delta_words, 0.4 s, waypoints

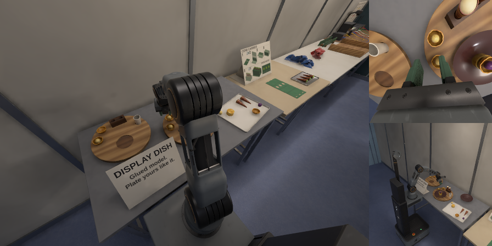R -106 518 572, -6 95 32, 99 1 16, 37. Base. Head -35 47. Camera 657, 0 73 68, 100 0 0

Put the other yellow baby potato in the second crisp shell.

R right 146 down 13 away 49 tipaway 2 cw 18 B500500500
